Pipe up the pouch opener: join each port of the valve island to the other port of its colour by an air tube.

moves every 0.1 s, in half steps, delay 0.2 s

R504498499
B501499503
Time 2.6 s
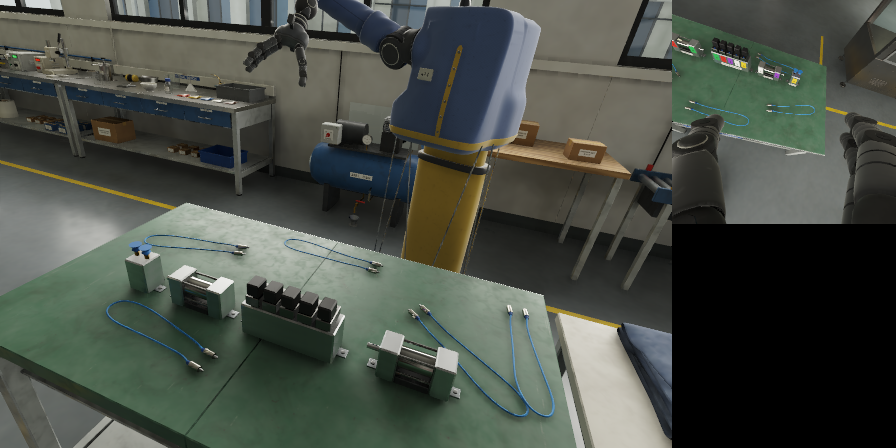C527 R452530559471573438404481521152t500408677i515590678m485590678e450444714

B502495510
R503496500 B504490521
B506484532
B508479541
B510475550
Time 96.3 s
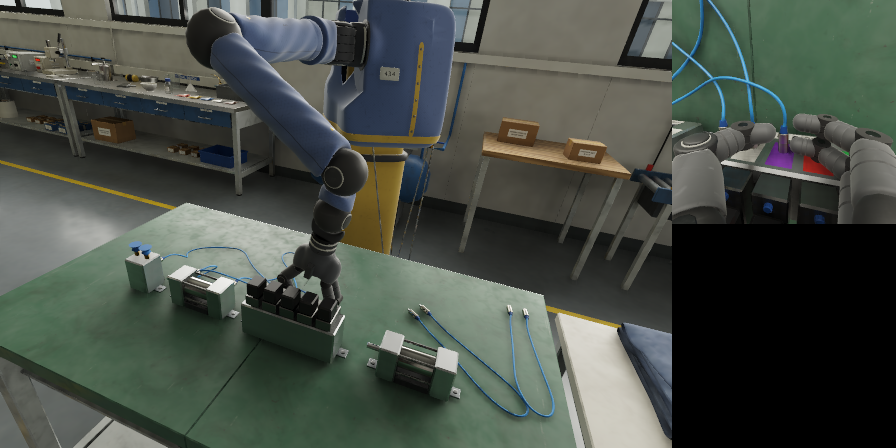C527 R490646422481598507591521463022t500477659i515522660m485520659e433507473

R519452539500498500500i500499500
R536454553496470496500m500498500e475470514
R552466558489440491500m500497500e471470518
R562480546481422490500m500496500e469482519
R563490529474416491500e468492521
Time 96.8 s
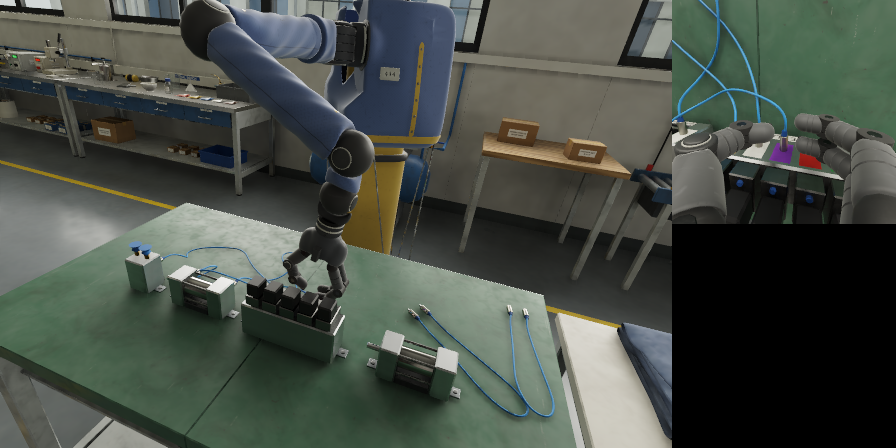C527 R496637429482598502595518476023t500477659i515521660m485524660e428500476

R560496516470414497500e466502522
R556496509469412501500e469506519
R555500508470410508500e479508513
R553498506472410514500e487504509
R555498505478410520500e500500500
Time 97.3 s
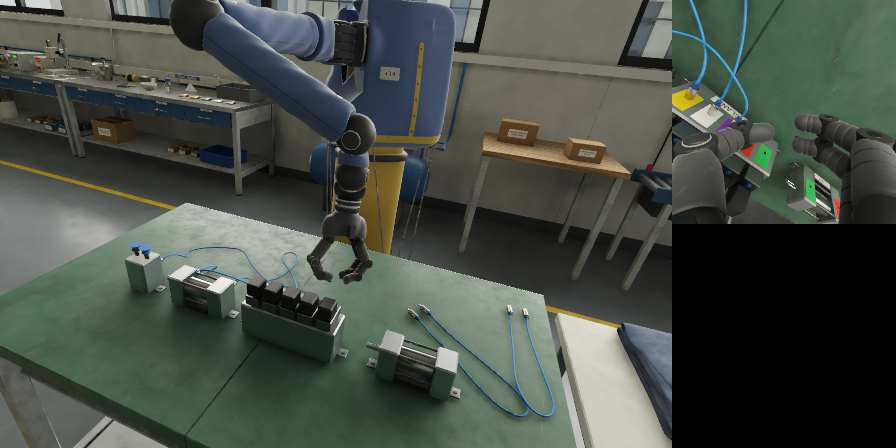C527 R511635435497595470586518548022t500477659i515521660m485521660e422498480

R555498502481412527500e515496492
R554500503487412533500e532494479
R554500503491412535500e543482476
R554498503492412536500
R552496502492412536500
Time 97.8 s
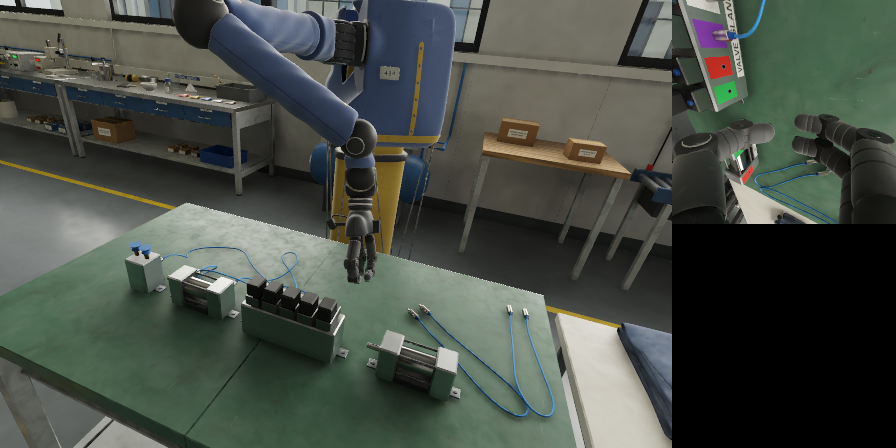C527 R526635435507590456519542589022t500477659i515521660m485521660e430495475

R552496502493414538500e532506482
R549498502496418538500e532516482
R552500502502418538500e538522480
R555500502507416542500e555508475
R558500499515416541500e570508470
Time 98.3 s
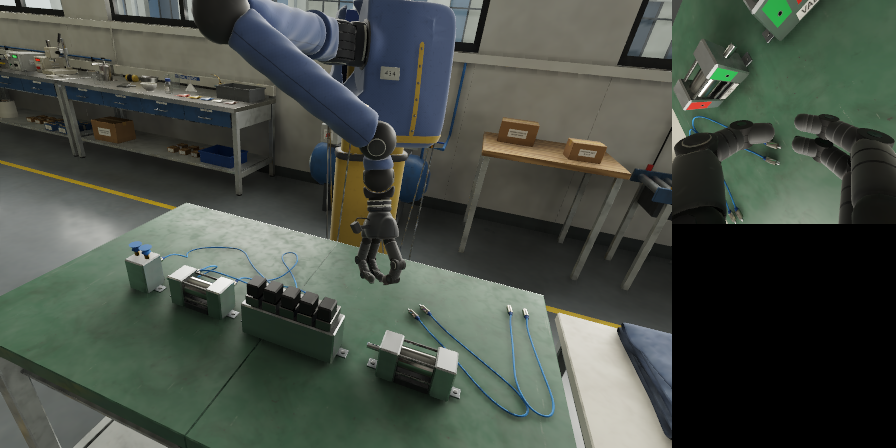C527 R540636436509591460431535564022t500477659i515521660m485521660e442495470

R561502499520418541500e588498467
R561504499526418538500
R564504500529418536500
R567508500531422532500
R567512500528428526500
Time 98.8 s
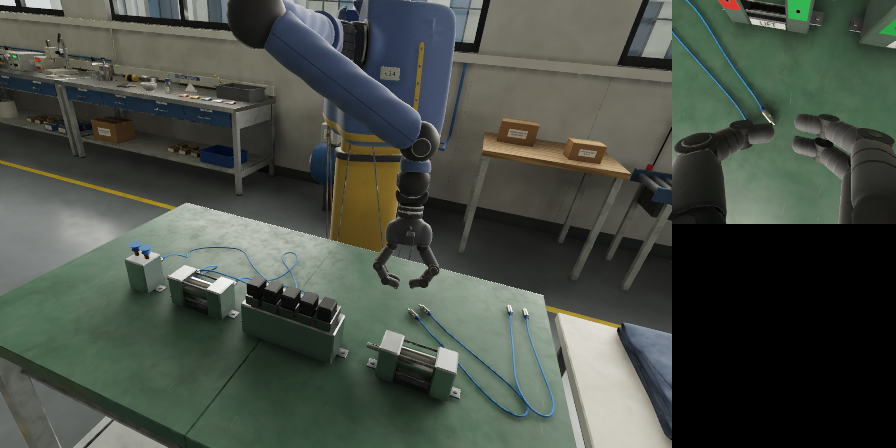C527 R554637436500598479400501505022t500477659i515521660m485521660e468492462

R561514502520444517500
R549512502509464508500
R530506503503484503500
hold
hold
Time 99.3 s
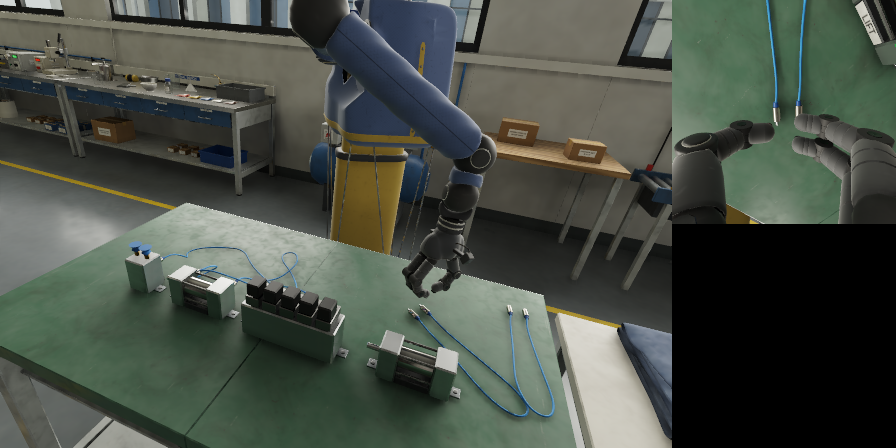C527 R569641436489599494412487455022t500477659i515521660m485521660e492492459

hold
R503514497500496500500
R503532492500494500500
R504552489500490500500
R502560490499488499500e503554497
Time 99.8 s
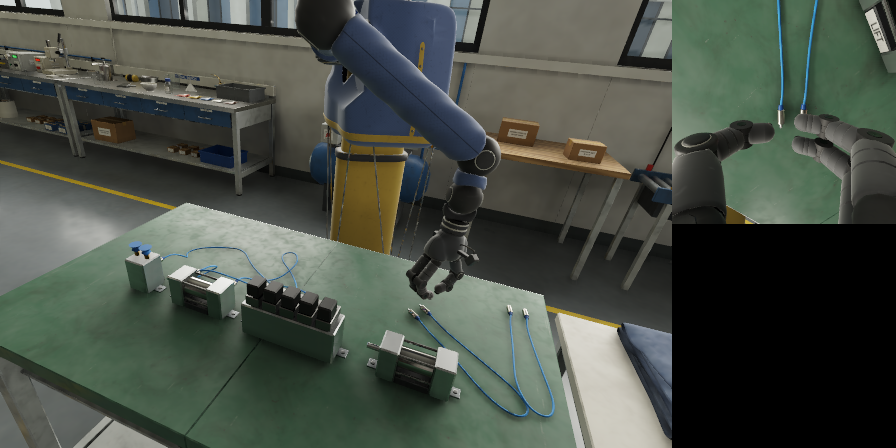C527 R569643436489599494413487453022t500477659i515521660m485521660e494495458

R502552493499492499500e489564496
R500536500e490556498
R500518500e497530500
R502514506e503518497
R501508504
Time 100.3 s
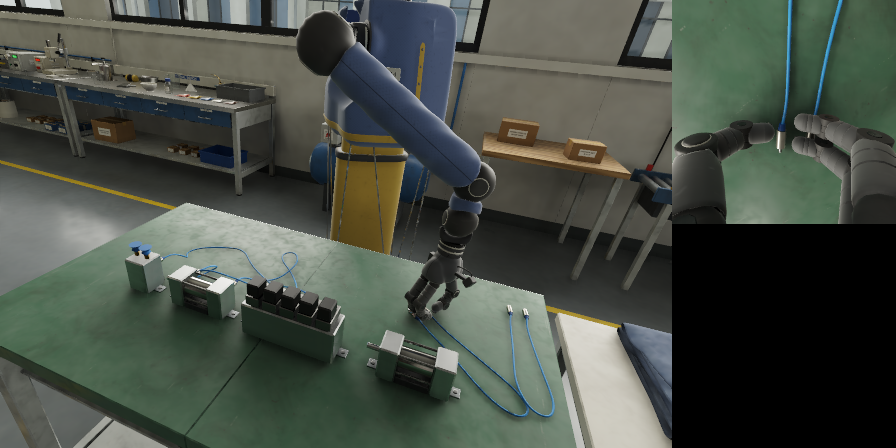C527 R569656433490599493416488448021t500477659i515521660m485519659e493506458

Rm500502502
hold
Rm500503503
hold
Rt500503501i500496500m500499503
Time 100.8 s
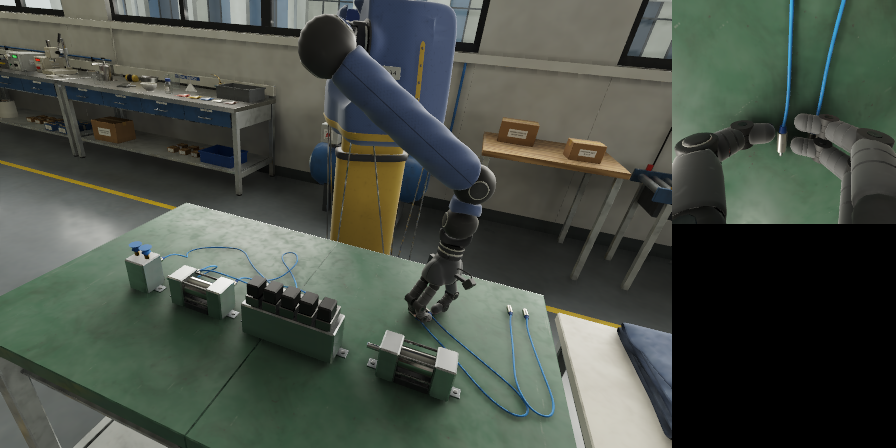C527 R570656433489599493416487447020t500478658i515521660m485519659e494506458

Rt500505501i500495500m500497502
Rt500505500i500495500m500497501
Rt500504500i500495500m500496501
R497506503t500503500i500495500m500496501
Rt500503500i500495500m500496501
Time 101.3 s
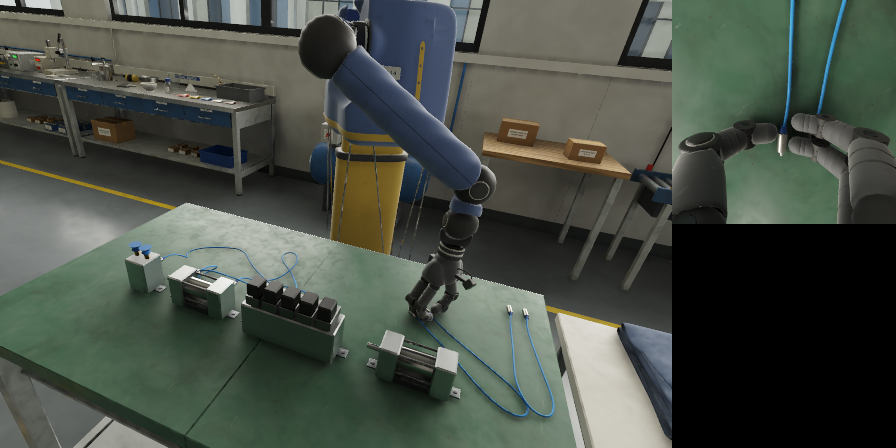C527 R570657433489599493416487447011t500482658i515516660m485515659e494506458

Rt500500501i500495500m500502501
Rt500498500i500495500
Ri500495500
Ri500494499
Ri500494500
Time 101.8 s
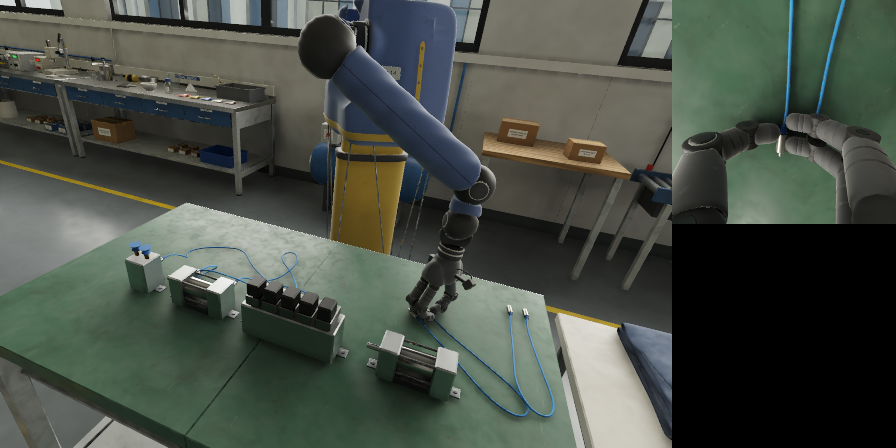C527 R570657433489599493416487447006t500483658i515510661m485513659e494506458

Rt500500501i500497500
Rt500504499i500498498m500500501
R500500503m500499501
R500494503
R498480504i500498499
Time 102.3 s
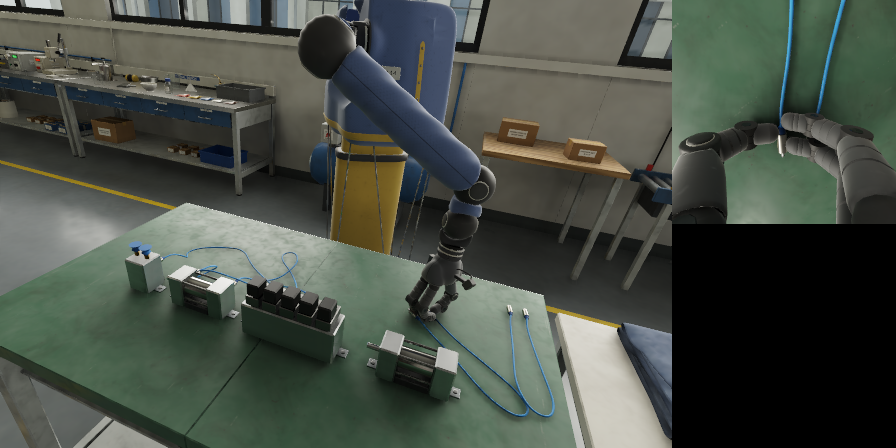C527 R570657433489599493416487447004t500483658i515506660m485513658e494506458

R497464505500504497500
R488444505495524494500t500504499i500497499m500497499
R474434504488548489500i500496498
R460442506481568482500t500505498m500496498
R451456508477580475500t500505498i500495498m500495498
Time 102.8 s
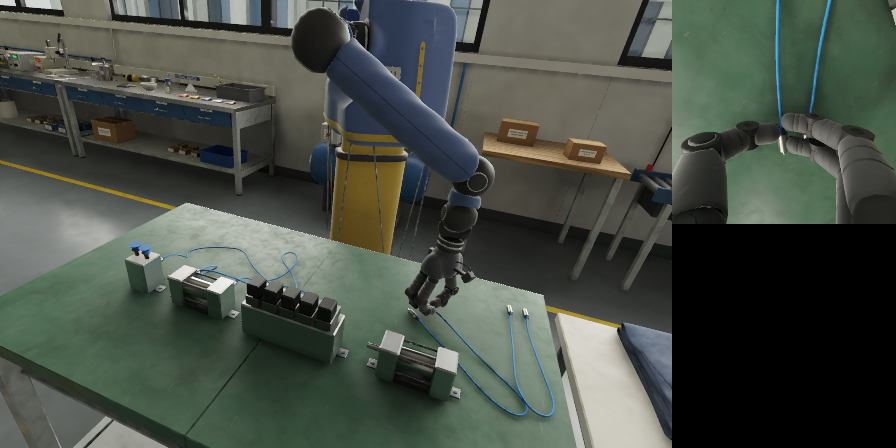C527 R567646434492599490408489463003t500485658i515506660m485514660e484501459

R448468508478586469500t500506497e374516523
R448476508479586465500i500495497m500494497e378522531
R451484508484586464500t500507496i500494497
R451488508487586464500m500493497
R451490506492588464500t500508496
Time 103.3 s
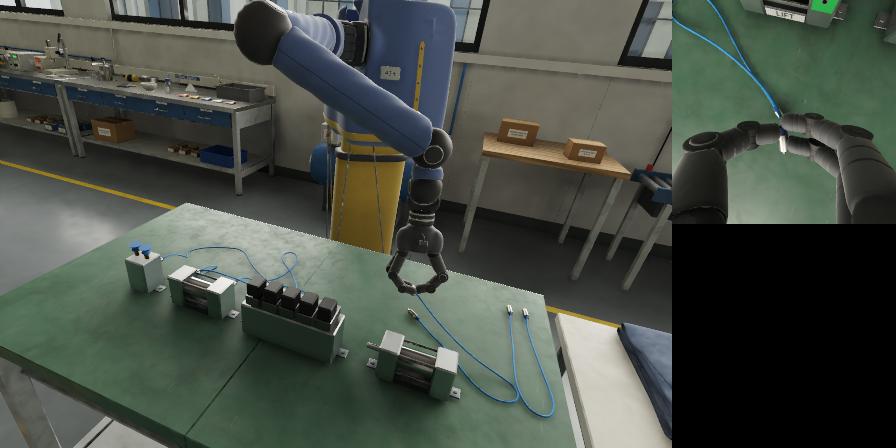C527 R554639435507596472409517538002t500485658i515505660m485514660e452504465

R453494507499590466500i500493496m500492496e423534534
R454494506505590466500t500509495e434526531
R456496504509590468500t500510495i500492496m500491496e443524529
R454498506510590469500i500492495e450524528
R454498506510590472500t500511494e456524526
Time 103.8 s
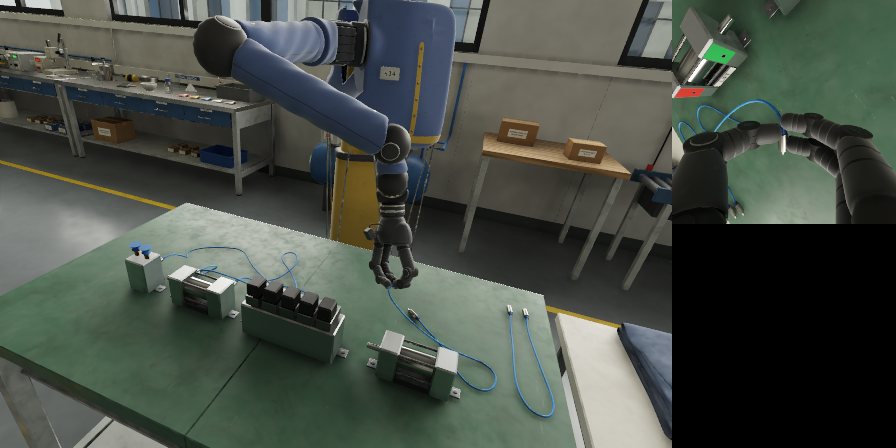C527 R542637435510593465466536587001t500485659i515505660m485513660e433512474

R453498507510590472500i500491495m500490495e457522527
R456496504512592474500t500512493i500490494e466516522
R454500506514592480500m500489494e478518514
R454500503518592484500t500513492e490510506
R454500503520592490500i500489494m500488494e507502496
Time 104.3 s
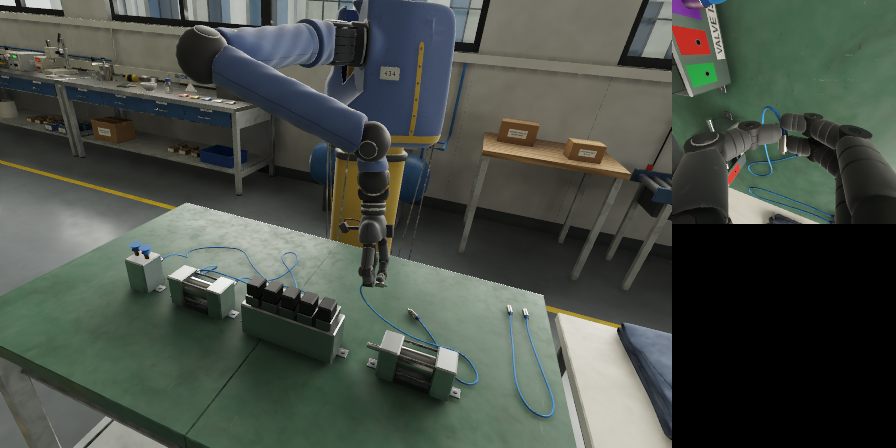C527 R529637436506595468551525583001t500486659i515504660m485513661e424517479

R453500501521592497500e521498487
R452504503522592504500t500514491i500489493m500487493e544466472
R450508501522592510500t500515491i500488493e561426460
R451512490518588514500i500488492m500487493e566438460
R453520480513580515500t500516490m500486492
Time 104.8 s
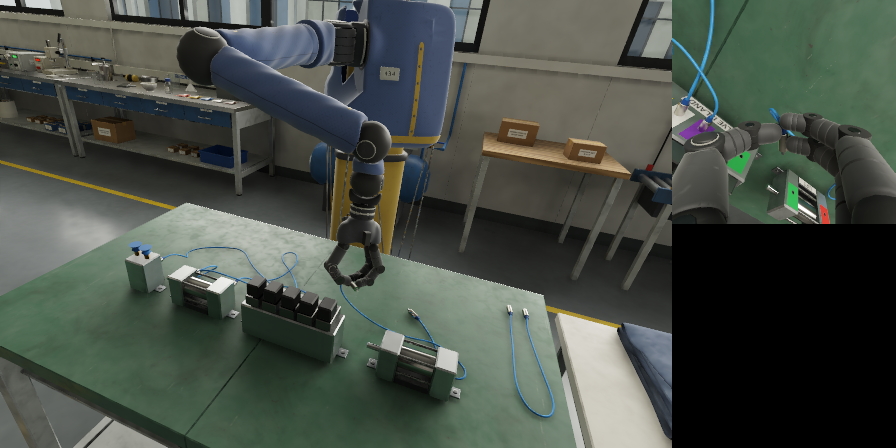C527 R515639436491599487598512519000t500486659i515504661m485513661e431510475

R462524472508560512500i500487492e547488475
R475524472502536506500t500516489i500487491m500485492e537486481
R491510481500516503500
Rt500517489i500486491
Rt500518488m500484491
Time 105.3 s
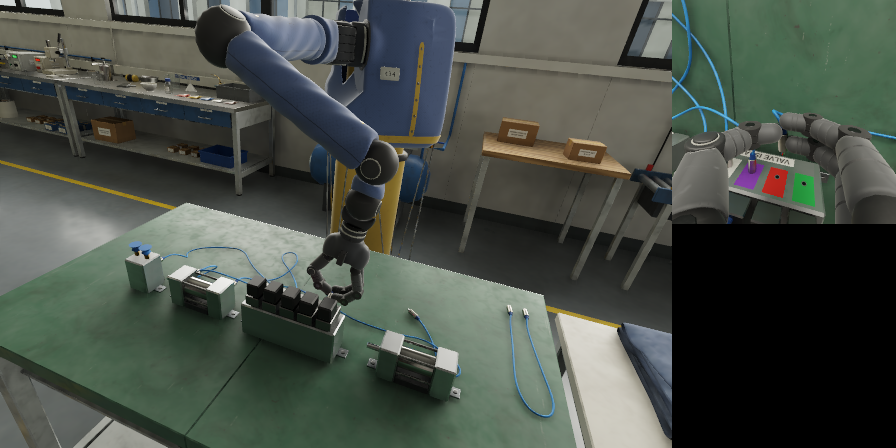C527 R505645430480598504592520466000t500486659i515504661m485513661e440506470

Rt500515491i500488493m500487493
R500498500499500501500t500512492i500490494m500489494
R498498491
R494498484500504500500
R490498477500508500500
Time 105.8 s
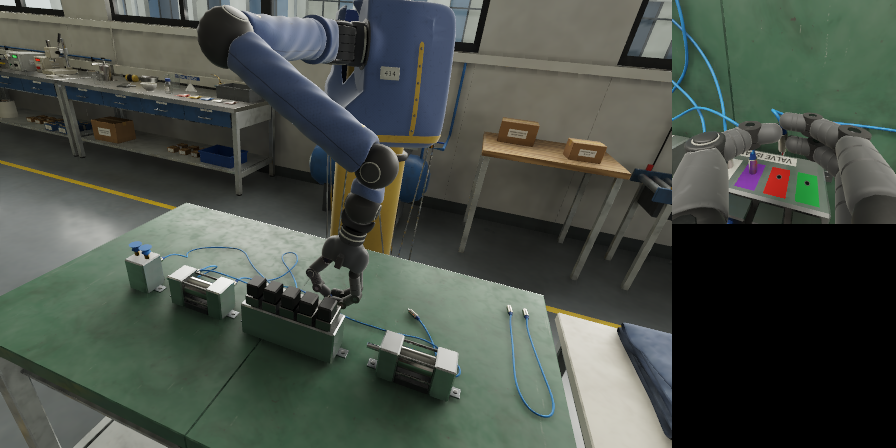C527 R505645430479598503592521466000t500486659i515504661m485513661e441506470

R488498471500508500500
R489498472500506500500
R491498478
R494496484
R495496488
